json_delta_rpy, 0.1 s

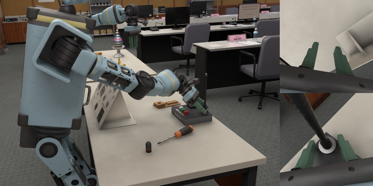R 658 -82 64, 58 -46 -67, -62 -79 0, 48. L 422 402 331, 1 0 -100, -76 -65 -1, 34. Base. Camera 28 -1245 608, 23 92 -33, 96 -26 -4

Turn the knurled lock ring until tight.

{"right": {"position": {"x": 0.4, "y": 0.1, "z": -0.6}, "rotation": {"roll": -0.1, "pitch": 0.0, "yaw": 0.6}}}
